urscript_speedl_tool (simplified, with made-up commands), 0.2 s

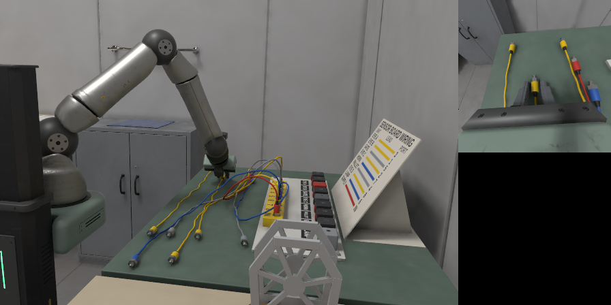R -13 393 1458, 11 64 76, 99 0 -14, 24. Base. Camera 413, 1 21 98, 100 -3 0

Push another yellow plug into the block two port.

speedl(in_tool([0.000, 0.000, 0.000, 0.00, 0.00, 0.00]), a=5)
rq_move(255)
set_base([0.000, 0.000, 0.00])
